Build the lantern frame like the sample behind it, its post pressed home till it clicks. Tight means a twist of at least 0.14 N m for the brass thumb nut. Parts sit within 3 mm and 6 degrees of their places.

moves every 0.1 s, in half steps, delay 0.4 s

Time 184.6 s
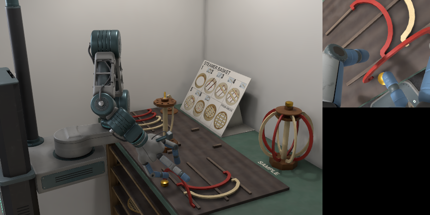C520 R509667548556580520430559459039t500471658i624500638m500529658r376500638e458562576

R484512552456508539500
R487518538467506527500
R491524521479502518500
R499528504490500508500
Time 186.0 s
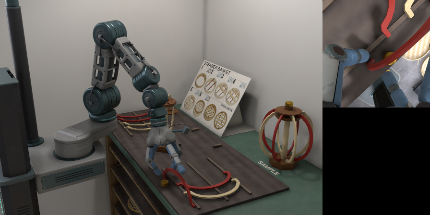C520 R505674560513596476412500453039t500470658i624500638m500529658r376500638e457560606

Rt500505500m500494500
Rt500505500m500494500
Rt500505500m500494500
Rt500505500m500494500
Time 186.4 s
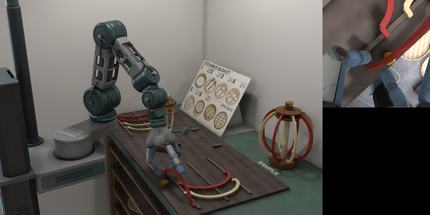C520 R505675559513596476412500453029t500475658i624500638m500524658r376500638e457560606

Rt500505500m500494500
Rt500505500m500494500
Rt500506500m500494500
Rt500506500m500494500
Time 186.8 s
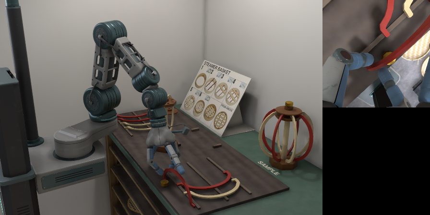C520 R505675559513596476412500453017t500481658i624500638m500517658r376500638e457560606

Rt500501499m500497498
Rt500503497i499500501m500492495r502500502
Rt500506496i495500505m500489493r507500506
Ri493500506
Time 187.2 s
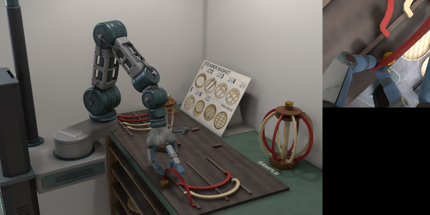C520 R505675559513596476412500453004t500488658i624500638m500511658r376500638e457560606

Ri493500506m500491495r507500505
R500498500i493500505r507500505
R501488502502500500500i493500505r507500505
R501472502505500503500i493500505r507500505
